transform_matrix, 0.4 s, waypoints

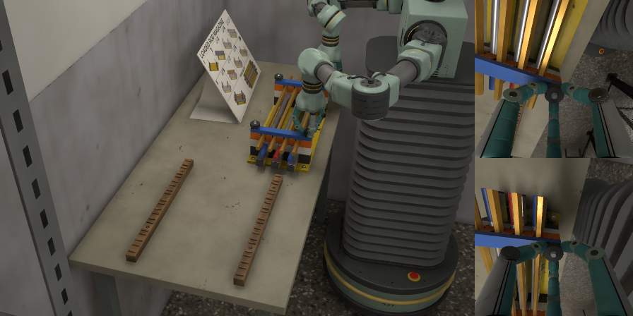R 335 -19 121, 0 1 -100, -89 46 0, 26, tips 0 -21 147, 17 11 147, -19 10 146. L 366 320 122, 0 0 -100, -70 -71 0, 26, tips 0 22 146, 18 -10 147, -18 -11 147. Base. Camera 282 1864 1119, 16 -79 -58, -98 -20 0
right matrix: -0.464 -0.886 -0.003 0.335 -0.886 0.464 0.005 -0.019 -0.003 0.005 -1.000 0.121; gripper: 0.026; thumb: 0.000 -0.021 0.147; index: 0.017 0.011 0.147; middle: -0.019 0.010 0.146
left matrix: 0.714 -0.700 -0.004 0.366 -0.700 -0.714 -0.002 0.320 -0.001 0.005 -1.000 0.122; gripper: 0.026; thumb: 0.000 0.022 0.146; index: 0.018 -0.010 0.147; middle: -0.018 -0.011 0.147
base: 0.000 0.000 0.000

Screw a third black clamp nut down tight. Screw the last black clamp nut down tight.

right matrix: 0.118 -0.993 -0.005 0.335 -0.993 -0.118 0.001 -0.020 -0.002 0.005 -1.000 0.121; gripper: 0.033; thumb: 0.000 -0.025 0.147; index: 0.021 0.013 0.147; middle: -0.022 0.012 0.147
left matrix: 0.985 -0.172 -0.001 0.366 -0.172 -0.985 -0.003 0.320 0.000 0.004 -1.000 0.122; gripper: 0.033; thumb: 0.000 0.026 0.147; index: 0.021 -0.012 0.146; middle: -0.022 -0.013 0.146
base: 0.000 0.000 0.001
